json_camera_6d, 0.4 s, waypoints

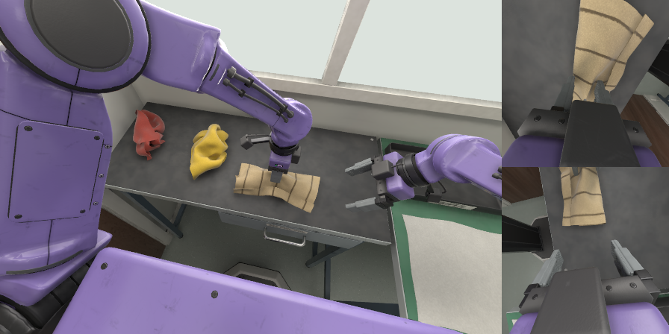R 260 55 530, -51 35 79, 22 -83 51, 94. L 76 13 599, -1 52 85, -22 83 -51, 40. Base. Head 12 58. Camera 1358, 0 -53 -85
{"right": {"position": [0.260, 0.055, 0.530], "rotation": [-0.828, -0.438, -0.350, 0.223, -0.830, 0.511], "gripper": 0.094}, "left": {"position": [0.076, 0.013, 0.599], "rotation": [0.975, 0.192, -0.112, -0.222, 0.829, -0.513], "gripper": 0.040}, "base": [0.000, 0.000, 0.000], "head": [0.211, 1.013]}

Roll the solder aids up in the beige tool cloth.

{"right": {"position": [0.260, 0.055, 0.530], "rotation": [-0.828, -0.438, -0.350, 0.223, -0.830, 0.511], "gripper": 0.094}, "left": {"position": [0.080, -0.007, 0.610], "rotation": [0.975, 0.192, -0.112, -0.222, 0.830, -0.512], "gripper": 0.040}, "base": [0.000, 0.000, 0.000], "head": [0.210, 1.013]}
